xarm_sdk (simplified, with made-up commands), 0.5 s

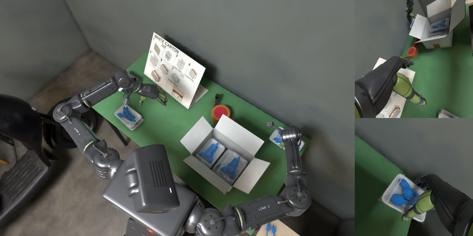R 631 -385 120, -8 -10 -99, 98 -21 -6, 96, tips 15 -11 123, 21 104 125, 4 103 125, -12 103 122, -28 96 107. L 421 286 267, 0 0 -100, -50 86 0, 96, tips 15 15 122, 21 -106 124, 4 -109 124, -13 -110 120, -28 -107 101. Base. Camera -23 -200 1311, 37 28 -89, 50 -86 -7
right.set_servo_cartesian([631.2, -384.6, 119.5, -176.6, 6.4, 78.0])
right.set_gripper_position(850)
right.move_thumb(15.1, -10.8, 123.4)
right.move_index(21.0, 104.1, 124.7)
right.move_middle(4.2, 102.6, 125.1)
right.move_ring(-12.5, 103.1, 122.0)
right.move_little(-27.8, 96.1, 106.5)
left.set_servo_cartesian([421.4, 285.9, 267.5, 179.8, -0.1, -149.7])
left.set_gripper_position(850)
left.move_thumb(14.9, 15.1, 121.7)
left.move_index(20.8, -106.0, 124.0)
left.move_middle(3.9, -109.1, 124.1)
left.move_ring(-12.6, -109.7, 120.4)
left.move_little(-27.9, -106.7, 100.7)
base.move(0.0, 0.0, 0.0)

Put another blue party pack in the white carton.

right.set_servo_cartesian([630.9, -384.3, 144.4, -176.4, 6.4, 82.1])
right.set_gripper_position(748)
right.move_thumb(15.7, 0.0, 126.4)
right.move_index(20.7, 96.9, 126.3)
right.move_middle(4.3, 100.0, 125.2)
right.move_ring(-12.5, 102.8, 122.1)
right.move_little(-27.9, 96.1, 106.6)
left.set_servo_cartesian([421.6, 286.1, 267.5, 179.8, -0.1, -149.7])
left.move_thumb(15.0, 15.0, 121.7)
left.move_index(21.0, -109.1, 122.7)
left.move_middle(3.9, -109.4, 123.4)
left.move_ring(-12.5, -109.9, 119.8)
left.move_little(-27.8, -107.0, 100.9)
base.move(0.1, 0.1, 0.0)
